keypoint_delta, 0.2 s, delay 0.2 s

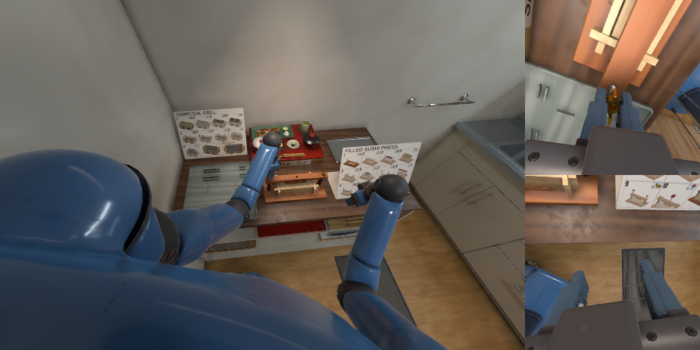R 374 613 327, 12 93 34, 94 -21 25, 64. L 36 716 524, -1 100 -1, 33 -1 -94, 17. Base. Head 24 54. Camera 1716, 0 81 59, 100 0 0

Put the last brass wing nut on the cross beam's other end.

R499500500 L501509499497500517508499485 B500500500
